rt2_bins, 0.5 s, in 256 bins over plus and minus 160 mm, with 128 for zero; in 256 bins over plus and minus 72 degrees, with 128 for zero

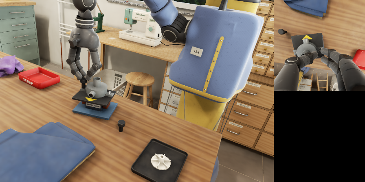R 750 -286 951, 0 -1 -100, 21 -98 1, 8, tips 0 -16 177, 15 13 177, -15 16 179. Camera 1272 257 1285, -77 -45 -46, -55 83 11

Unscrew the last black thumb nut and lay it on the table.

0 127 127 132 128 129 170 217 128 128 128 128 130 129 128 128 128
